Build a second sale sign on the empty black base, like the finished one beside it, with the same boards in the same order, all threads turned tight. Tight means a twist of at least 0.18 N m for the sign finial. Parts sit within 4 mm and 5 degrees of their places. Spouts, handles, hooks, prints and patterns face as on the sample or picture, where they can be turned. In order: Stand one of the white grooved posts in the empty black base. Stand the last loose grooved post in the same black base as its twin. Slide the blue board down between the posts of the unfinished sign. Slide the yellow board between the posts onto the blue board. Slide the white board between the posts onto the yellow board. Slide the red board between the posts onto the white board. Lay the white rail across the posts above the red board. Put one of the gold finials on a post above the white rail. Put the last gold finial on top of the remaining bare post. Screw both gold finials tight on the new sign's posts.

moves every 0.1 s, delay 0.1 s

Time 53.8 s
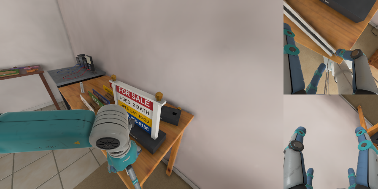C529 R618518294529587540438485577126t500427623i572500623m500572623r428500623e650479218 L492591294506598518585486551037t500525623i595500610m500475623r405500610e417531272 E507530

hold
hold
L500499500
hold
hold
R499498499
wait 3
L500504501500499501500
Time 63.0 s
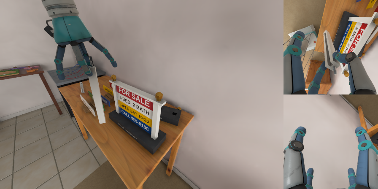C530 R618518294529587540438485577126t500427623i572500623m500572623r428500623e650479218 L464520322514599509463496593018t500515623i575500622m500484624r425500622e393488288 E507530

L492507499499489497500
L495504499499493498500
L498502499499496499500
L499500499
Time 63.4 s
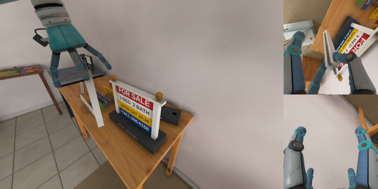C529 R618518294529587540438485577126t500427623i572500623m500572623r428500623e650479218 L461524322517598510448500586018t500515623i575500622m500484624r425500622e389490285 E507530

hold
hold
hold
B500500502
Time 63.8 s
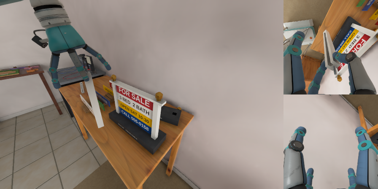C529 R618518294529587540438485577126t500427623i572500623m500572623r428500623e650479218 L460524322517598510447501585018t500515623i575500622m500484624r425500622e389490284 E507530

B499500507
B497500516
B496500526
R499498498 B494501535
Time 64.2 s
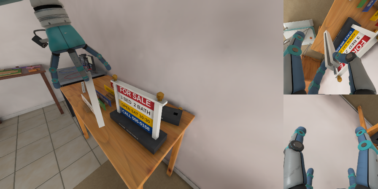C530 R618518294529587540438485577126t500427623i572500623m500572623r428500623e650479219 L460524322517598510447501585018t500515623i575500622m500484624r425500622e388490282 E507530

B493502542
L499499500 B492503549
R500499501 B491504558
B490505566
